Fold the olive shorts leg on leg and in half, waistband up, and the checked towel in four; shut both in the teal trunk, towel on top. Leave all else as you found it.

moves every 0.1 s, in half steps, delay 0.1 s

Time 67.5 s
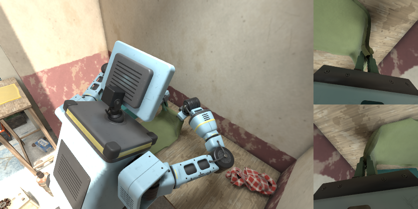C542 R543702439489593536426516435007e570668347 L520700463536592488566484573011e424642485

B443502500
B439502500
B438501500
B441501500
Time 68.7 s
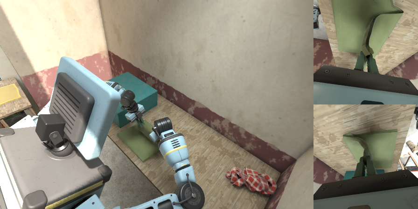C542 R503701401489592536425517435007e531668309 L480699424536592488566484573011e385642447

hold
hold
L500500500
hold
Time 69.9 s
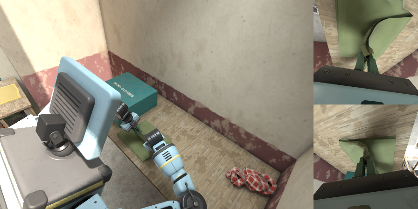C542 R498710395500589546425530441007e532673302 L475708417545589499561470573011e381649449

R492516493504502498500 L492512502503496495500e486580501
R492514493504502498500 L494512494505498496500e493562496
R493514491503502495500 L493514491505498496500e494560494
R493520491504504493500 L492520490504496493500e491576488
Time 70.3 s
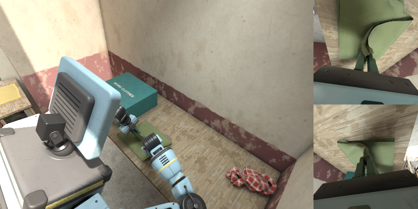C542 R496714393503587548425534443007e532675300 L473711417548588503558466574011e379669450

R487534487508506491500 L487532487508496491500e487600478
R485538486511506490500 L485536486509494489500e484600472
R487536487510504492500 L487534487509494489500e483580474
R491532492508504491500 L490530489508496491500e484560476
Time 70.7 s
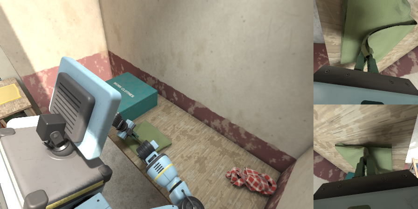C542 R494720391510584553425541448007e532680299 L471717415553585508554459574011e376688445

R492530493507504492500 L492530493509496493500e485548477
R494524494506504494500 L494524494506496494500e488538481
R497518494505502496500 L494518494505498496500e489528487
R498512496502502497519 L496512495502498497515e494520490
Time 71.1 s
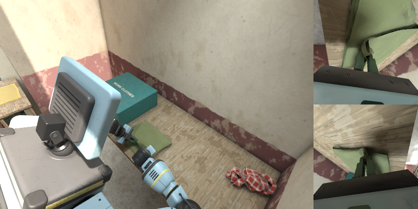C542 R492726389516580557426548453007e531685297 L469724413557580515549451573011e373699440

R498504499 Le496514491
R498502499 L498502499500500500500
hold
hold
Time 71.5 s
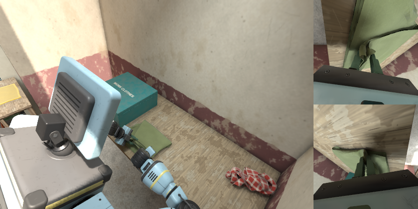C542 R492727389517580558427550454007e530686297 L469725412558579516547450573026e372702439

hold
R500500500499498502500 L500500500499500502500e502506497
R498502499495496504500 L498502499494502506500e503510495
R496502495492496509500 L496502495492506509500
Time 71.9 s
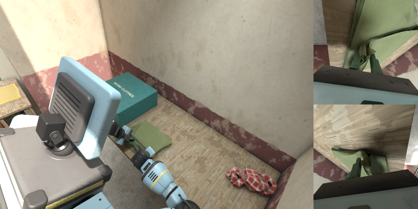C542 R491727388516581557427548452026e530686297 L468725412558580516548451573026e372703438

R491500492490496513500 L491502492491506511500e506508494
R485502486488494512500 L485500486488506512500e504516489
R479502481487492513500 L479502481486506515500e502514489
R473500475486492515500 L475502476486508515500
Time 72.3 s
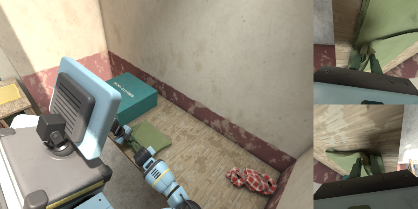C542 R489728386507586551425538446026e531685296 L466725410551586506556462574026e372705437

R471502471485492514500 L472502472486508515500
R471502471485492514500 L470502473486506515500
R471500474487494513500 L470502473487506513500
R473502475487494513500 L473502475487506513500
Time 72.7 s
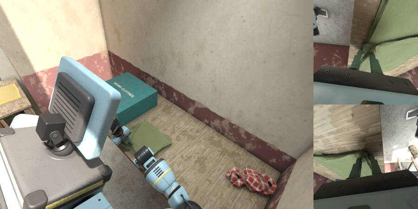C542 R483728380495591541425523438026e531683296 L460726404541591494563476574026e373706436

R477502480488494512500 L479500481488506512500
R485494486491494511500 L485494486489506510500
R490480489492496509500 L489480491492504509500
R492462493493496508500 L492464493493504508500e519474516
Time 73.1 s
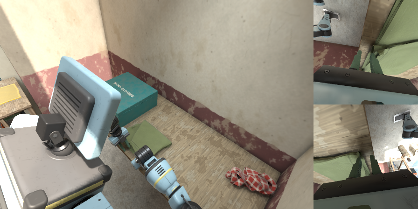C542 R479727376485593533426512434026e532683295 L455725399533593485568488573026e373706436

R494446494494496506500 L494446494494504506500e524460521
R496448495495498504500 L497448498497502505500
R497472498 L499472497
L501494498
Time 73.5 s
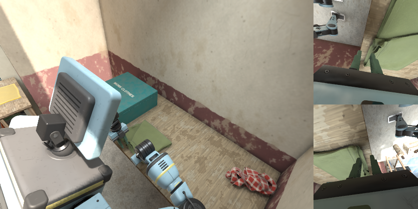C542 R478717375481594530427507432026e533678297 L454715398529594481569493572026e377699440

hold
hold
R504498498 L483486525504500500503
R509494493498500499504 L465472547512500503500
R510490492497500498500 L460466555514500504500
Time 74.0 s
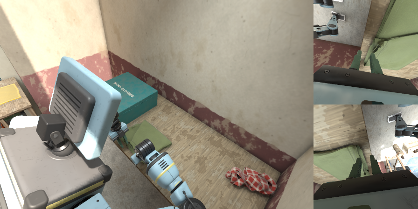C542 R477717375481594529427506432026e533678297 L454714399529594481569493572026e376698441

R512490491497500498503 L460466555514500504500
R513490489 L461468554515500502500e459456522
R513488489498500499503 L462468552516500500503e451442527
R514488488497500498500 L462472552516500500500e450450522
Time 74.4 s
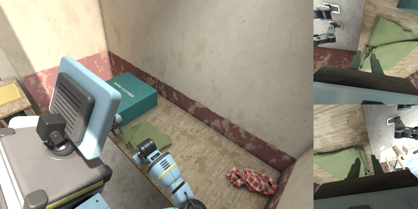C542 R480715373482594527427506432033e534676295 L445707411527596491570487571029e368690445

R514488488495500497504 L462472552514498499500e454466510
R517486487 L463474550514498499500e452474506
R517486487497500498503 L464478549514500499500
R518486485496498500500 L464482549514500499500
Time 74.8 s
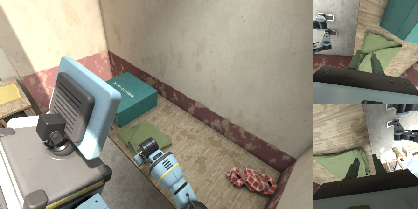C542 R483712370483595525427505431040e534673293 L436700422527596503569479569032e357681448

R518486485494498499504 L464486549514498496503
R518486485495500497500 L464492546512498495500
R518484485497500498503 L465494544513498494500
R518484485497500498500 L465496544513498494500
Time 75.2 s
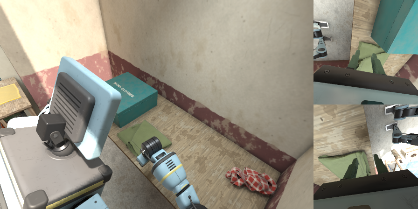C542 R488709367485596521428504431047e535671290 L427697433529595514568469567035e345677447

R519486483495500497504 L466498542513500494500
R519486483 L466498542514500492500
R518484485497500498503e503482488 L466498542514498492500
R518484485494500499500e502480492 L467498541512498491500
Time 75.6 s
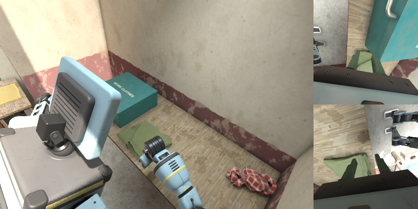C542 R492705363486597519428503431054e536669287 L419696443534591524565459564035e330673443

R518486485494500499504 L468498542513498489500
R518486485497500498500 L468500542513498489500
R515486486497500498503 L467500541513498489500
R515486486497500498500 L468498539514498488500
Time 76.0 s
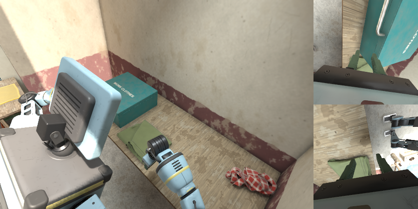C542 R496702360488598516428502431061e536665284 L412696452540585534561448560035e315664436

R517486487497498498500 L469498537514498488500
R516488489497498498500 L470498538514498488500
R513490489497500498505 L470498538515500486500
R513490489497500498500 L471498537515500486500
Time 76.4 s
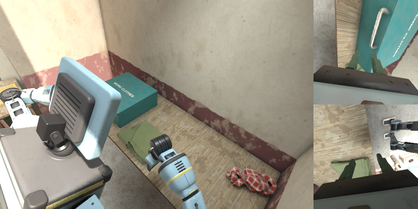C542 R499699357489599513429501430064e537663282 L405695460546577544555436554035e303650426

R512490488497500498500 L472498535515498486500e470466461
R511492490 L472498535514498485500e475476464
R509494493498500499500 L473498533514500485500
R504496498 L483500520510500492500
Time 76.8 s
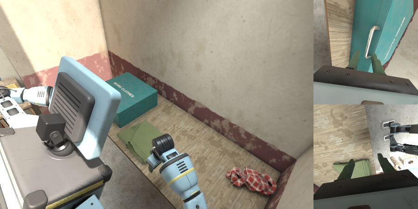C542 R502697355490599511429501430069e537662280 L398695468554566552547425546035e297642417

hold
R500500500
hold
L502500501500500500497
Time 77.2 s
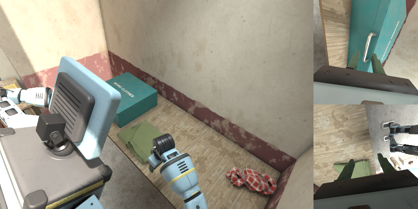C542 R503696355490599510429500430069e537662280 L396695471556562555544421543035e296641414

R500500500 L505506508500500500497
L510514515
L512518519
L513516522
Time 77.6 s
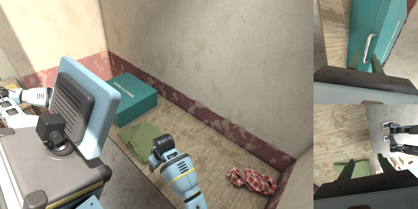C542 R503696354490599510429500430069e537662280 L397696472556562555544421543032e297642416

L511516521
L510514518
L507510511
L502502504
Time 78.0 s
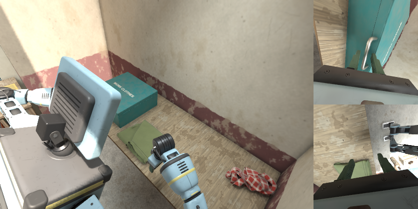C542 R503696355490599510429500430069e537662280 L400699477556562555544421543032e299646421

hold
L500500500500500500468
L500500500
hold
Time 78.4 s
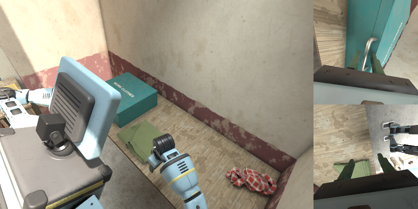C542 R503696355490599510429500430069e537662280 L400700477556562555544421543028e300647421

hold
hold
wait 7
L500496500
hold
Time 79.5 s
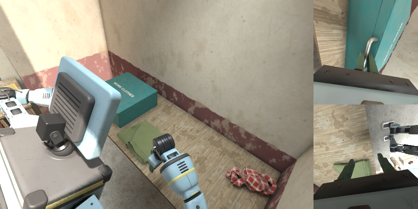C542 R503696355490599510429500430069e537662280 L400700477556562555544421544010e300647421

hold
hold
L502488501
L501476503
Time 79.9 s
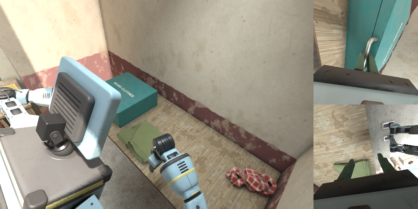C542 R503696355490599510429500430069e537662280 L400699477556562555544422544010e300647421

L502466504504502498500
L502460504
L504454505504500498500
L505452508
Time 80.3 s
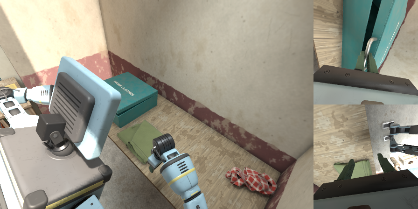C542 R503696355490599510429500430069e537662280 L400692477557561555543421543010e299645420

L507450509504502498500
L507454509
L505470508
L502488504503500499500
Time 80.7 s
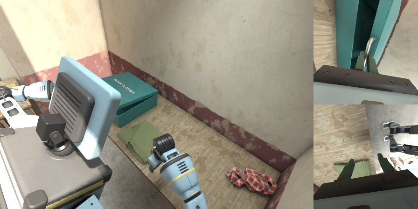C542 R503696355490599510429500430069e537662280 L402683478557560556543420543010e299644420

hold
L501498503
L502496504
L505478508503500499500
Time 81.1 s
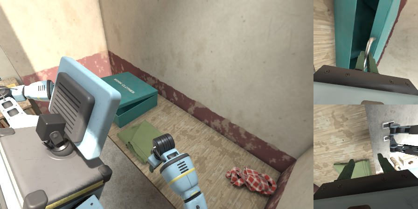C542 R503696355490599510429500430069e537662280 L402682478557560556542420542010e299644420

L507460511504500498500
L512446514
L515440518504500498500
L519432523505500496500
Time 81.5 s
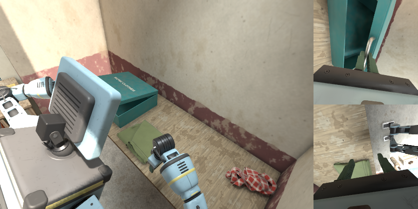C542 R503696354490599510429500430069e537662280 L403673480558559557542419542010e300645421

L521426527
L525426529504500498500
L528428531505500496500
L531430534505500496500
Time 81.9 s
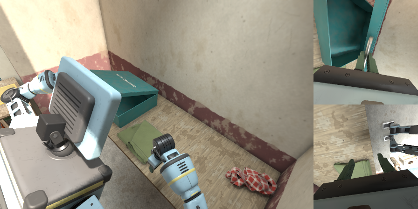C542 R503696354490599510429500430069e537662280 L408658484559556558540417540010e306653429

L532432535505500496500
L535434539e590534553
L537434540504500498500
L538438541504500498500
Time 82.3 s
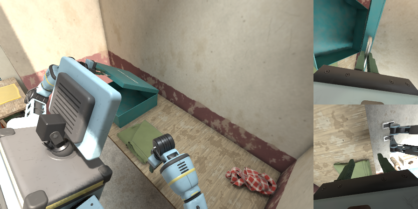C542 R503696354490599510429500430069e537662280 L414644490560554559538416538010e323664441

L540440542505500496500
L542442543
L542444546504498498500
L542448546505498496500
